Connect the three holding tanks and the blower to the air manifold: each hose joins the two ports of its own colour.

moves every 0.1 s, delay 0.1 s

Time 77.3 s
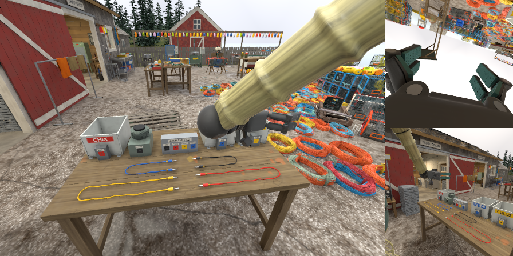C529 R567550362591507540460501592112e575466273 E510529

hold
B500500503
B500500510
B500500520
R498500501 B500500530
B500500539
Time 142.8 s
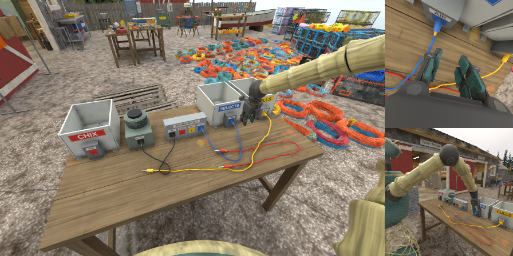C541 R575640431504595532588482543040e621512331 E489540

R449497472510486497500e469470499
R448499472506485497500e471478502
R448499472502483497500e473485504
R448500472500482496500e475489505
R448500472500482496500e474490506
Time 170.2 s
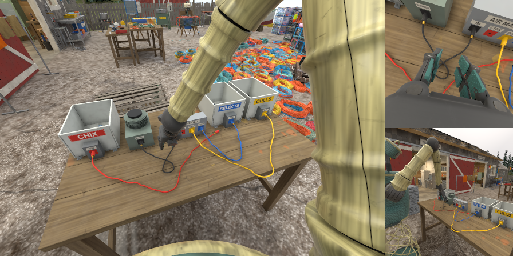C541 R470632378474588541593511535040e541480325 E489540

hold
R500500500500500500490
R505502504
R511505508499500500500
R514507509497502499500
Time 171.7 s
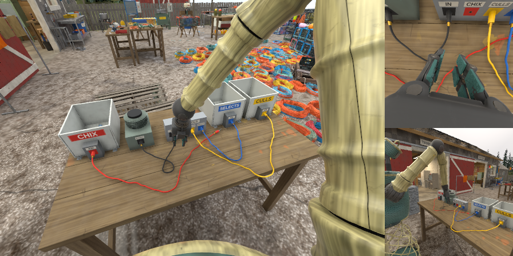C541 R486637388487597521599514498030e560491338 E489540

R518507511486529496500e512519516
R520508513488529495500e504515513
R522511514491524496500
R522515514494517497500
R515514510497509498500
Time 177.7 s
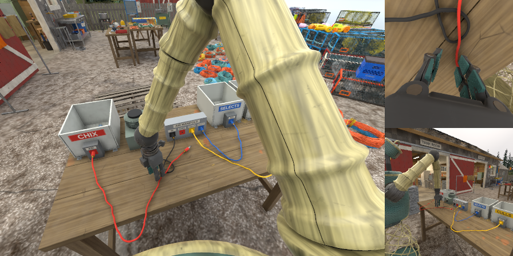C541 R458655356500600501572501431040e514495333 E489540

R525476533510499507500
R531484539510498506500
R532492542506497502500
R533497542501496498500e543509521
R533500541494497494500
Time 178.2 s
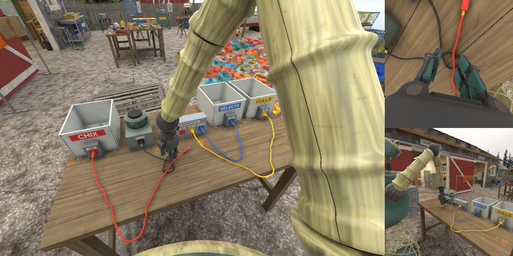C540 R475646378491599514575516435040e534488333 E489540

R531501538489498492500
R525502531490499494500
R519503524494499497500
R512501515
R508500509499500499500e509506505
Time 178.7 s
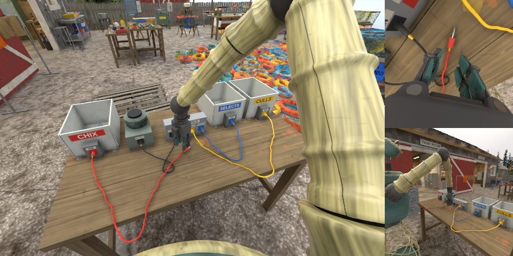C541 R488647393499600500577500436040e552499345 E489540

R504500505e505503503
R500501502e500501501
R499500500501500500500e498500499
hold
hold
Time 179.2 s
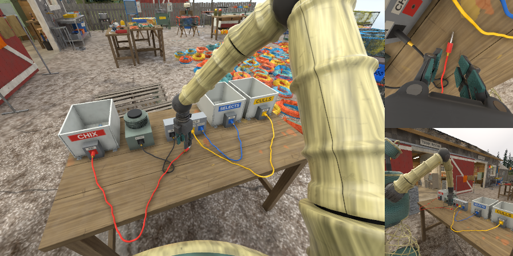C541 R489647395500600500577500436040e555501347 E489540

hold
hold
hold
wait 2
R498511500500498500494
R497522499500497500500
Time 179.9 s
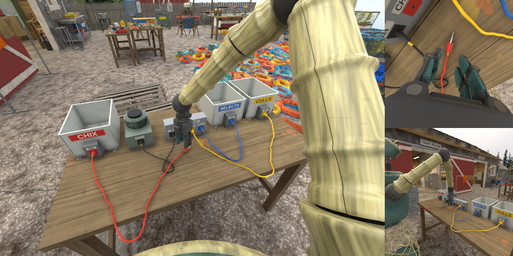C541 R489647395500600500577500436040e554501346 E489540

R498532499500496500500
R499534500500497500500e490521515
R500527500500498500500
R500517500
R500508500
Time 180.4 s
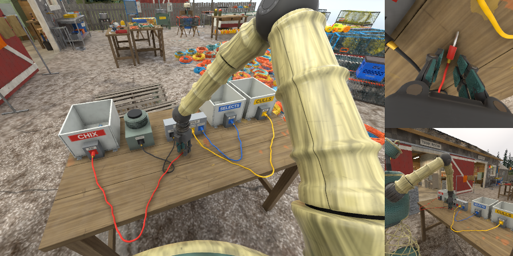C541 R488662394500600500580500440034e549510353 E489540

R500503499500500500466
hold
hold
hold
R499498500
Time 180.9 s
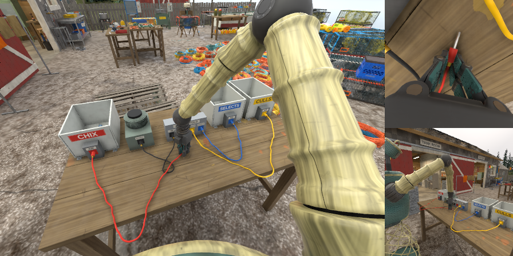C541 R488665394500600500580500441014e548512354 E489540

R500491500
R500481500500499500500
R501472500500490500500e519488492
R503467500500480500500e529490493
R504471501500473500500e532495496
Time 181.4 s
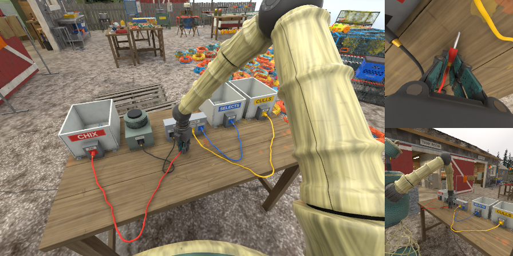C541 R489655395500600500586500449014e556506351 E489540

R505478502499470500500
R507484503499469500500
R509488505500470500500
R509497510500470500500e526515506
R507507515500472500500e522524512
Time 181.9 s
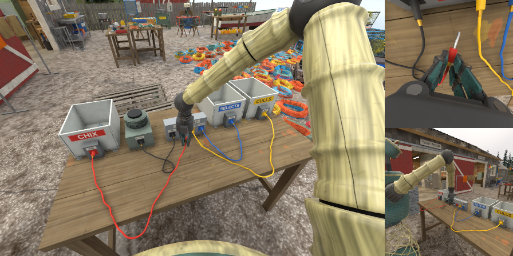C541 R492645397500600500600500503014e571510351 E489540

R503516519499478500500e511526514
R498518520500485500500
R496515515500492500500
R496509509
R498504504
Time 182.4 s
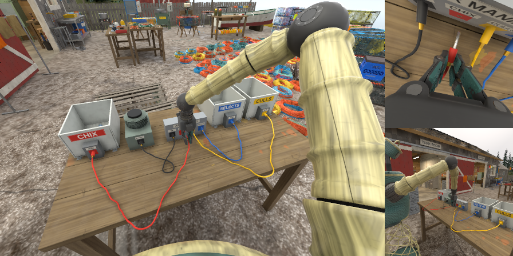C541 R493652405501600499594500533014e573519357 E489540

R500502502
hold
hold
hold
R495500501505500502500
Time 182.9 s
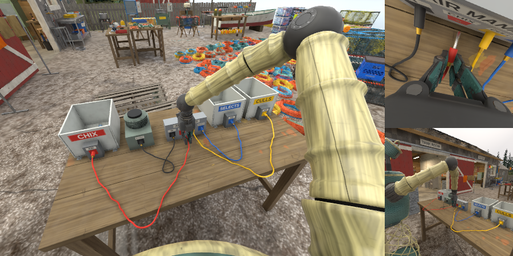C541 R493653406500600500594500533014e572521357 E489540

R492501502508500503500
R493501504506500502500
R496500507
R497500510
R497500509e501507504
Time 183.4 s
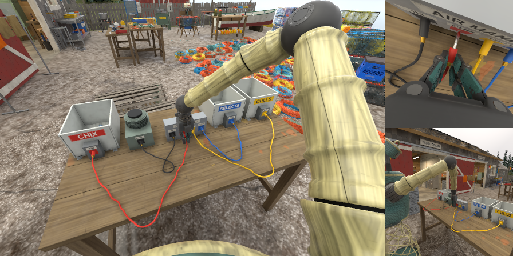C541 R490654409497600507595500533014e569519357 E489540

R496499511
R495499514
R494499517
R492499523
R491499526
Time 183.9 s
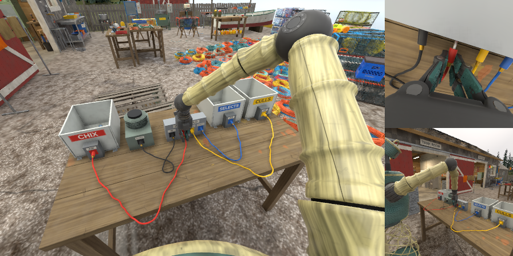C540 R488654414498600505594500533015e568522360 E489540

R493498520
R495498516
hold
R497498510
R499498504
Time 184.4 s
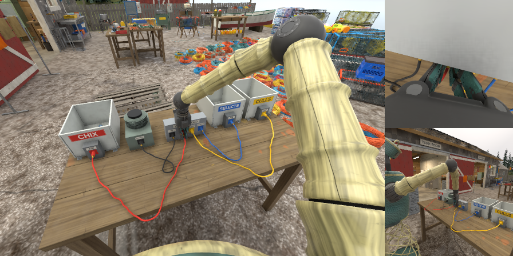C540 R487654418498600505595500533014e566525361 E489540

R500498499e504496497
R501497495
R502497495
hold
hold
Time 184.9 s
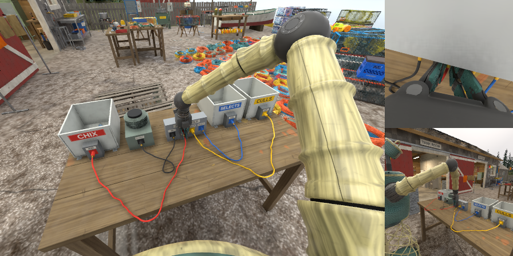C541 R488654416497600507595500533014e568523359 E489540

R502497495500500500526
hold
hold
hold
R499496499
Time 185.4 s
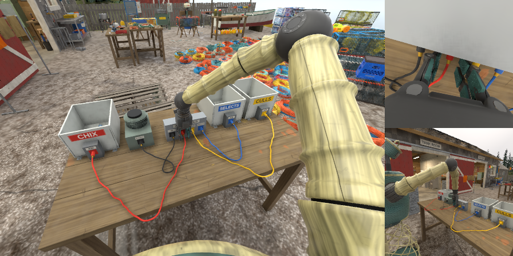C540 R488653416497600507594500533040e568522359 E489540

R500487495
R503474488
R507462479e517472482
R511456471502500501524e524464474
R513455465507500502500e525456466
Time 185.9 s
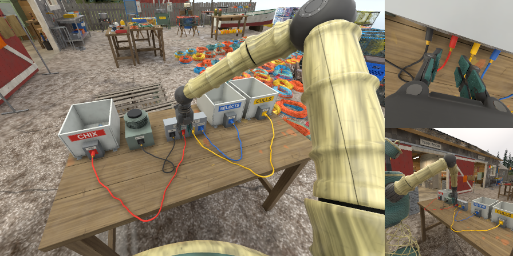C541 R491639407497600509594500533044e575510351 E489540

R514456462511500504540e527453459
R513459462515500506540e526454455
R514462463517500507528e519453449
R514463462517500506500e510451444
R513465463515500505500e508457446
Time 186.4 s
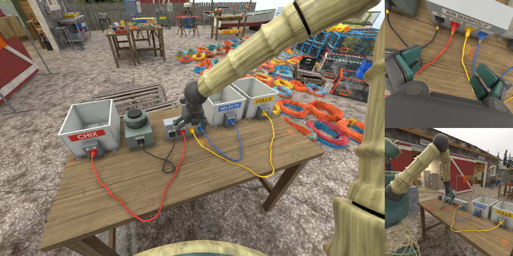C541 R498617387486592536594501533112e586484324 E489540

R511471467510500504500
R510479475506500503500
R507487485
R503493491
hold
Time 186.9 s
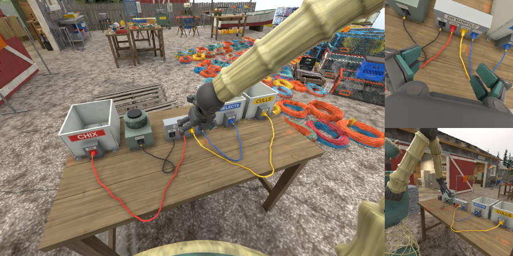C541 R503606375481587546594502533112e591474309 E489540

hold
R500500501
hold
hold
hold
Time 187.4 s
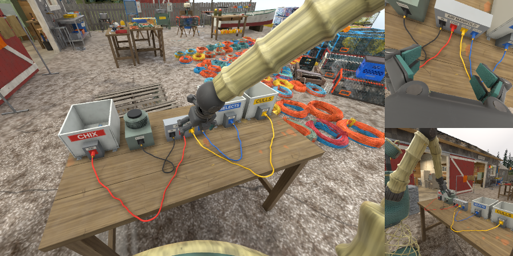C541 R503606374482587546594502533112e592474308 E489540

hold
hold
hold
hold
hold
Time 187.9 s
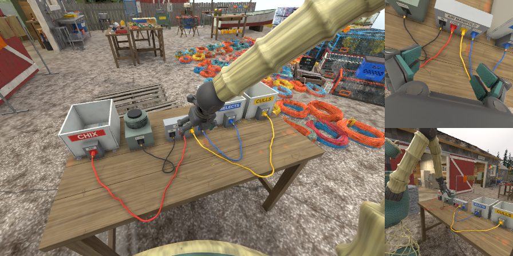C541 R503606374482587546594502533112e592474308 E489540

hold
hold
hold
hold
hold
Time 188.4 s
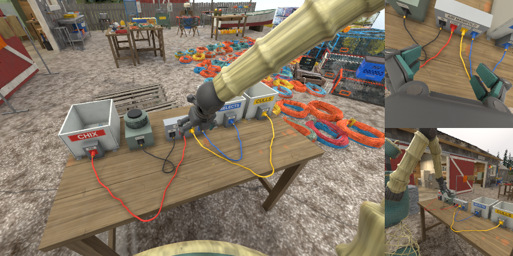C541 R503606374482587546594502533112e592474308 E489540

done
